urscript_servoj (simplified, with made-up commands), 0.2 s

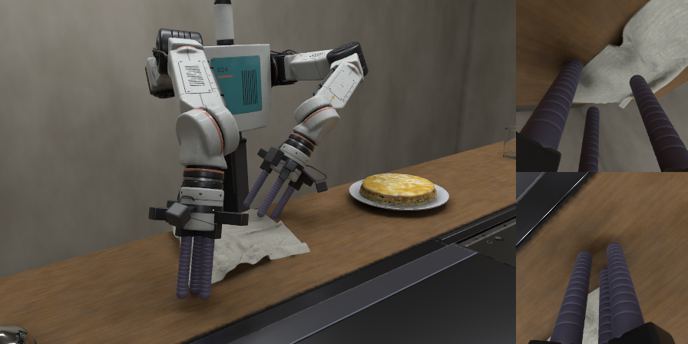R joints 107 9 -11 40 7 -56 4, 854 -474 18, 26 -29 -92, 4 -95 31, 22. L joints 95 1 68 62 -30 -53 111, 663 -239 25, -4 -62 -78, 84 -45 31, 62. Torso joints 699. Camera 1353 -635 360, -83 47 -29, 51 86 -5
right: servoj([1.8646, 0.1655, -0.1897, 0.7052, 0.1177, -0.9742, 0.0620])
right: rq_move(206)
left: servoj([1.6646, 0.0095, 1.1895, 1.0735, -0.5170, -0.9210, 1.9448])
left: rq_move(118)
set_torso([0.699])

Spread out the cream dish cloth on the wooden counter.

right: servoj([1.8712, 0.1648, -0.2287, 0.7101, 0.0813, -0.8979, 0.0533])
right: rq_move(227)
left: servoj([1.6639, 0.0093, 1.1858, 1.0765, -0.5192, -0.9191, 1.9474])
left: rq_move(117)
